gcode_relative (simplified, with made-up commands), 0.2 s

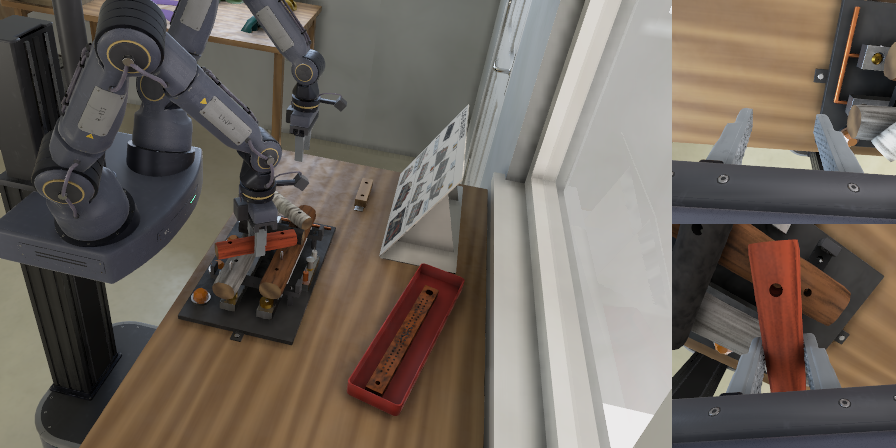R 388 -98 145, 0 0 -100, 58 -81 0, 33. L 381 290 161, 0 -1 -100, 0 -100 1, 56. Base. Camera 686 -1027 910, -12 80 -58, 97 21 9

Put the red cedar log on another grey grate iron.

T1 G91 G1 X-0.5 Y1.4 Z-6.6 A-0.2 B0.1 C0.1 S0.0
T2 G91 G1 X-0.7 Y34.3 Z-1.4
